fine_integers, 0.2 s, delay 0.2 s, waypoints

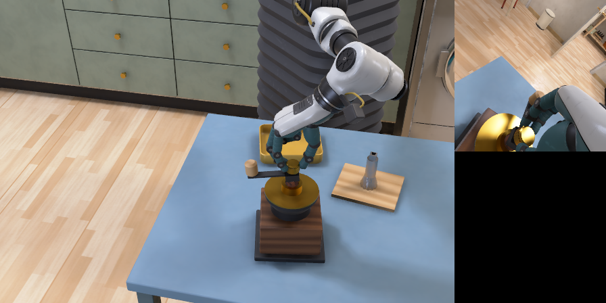R 508 -535 200, 0 0 -100, -58 -82 0, 18, tips 15 29 124, 24 63 126, 6 62 125, -10 41 58, -21 40 52. Base. Camera 1186 -1091 902, -68 41 -61, 54 84 -3
50750,-53511,19955,29910,-9488,64,1824,1534,2916,12382,2368,6263,12575,579,6217,12517,-1015,4093,5754,-2147,4039,5234,0,0,0

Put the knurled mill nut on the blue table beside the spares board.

50723,-53480,19949,31401,457,56,375,1543,4310,11984,2300,5453,12259,632,5658,12253,-1000,4358,5539,-2175,4215,5059,-1,2,5
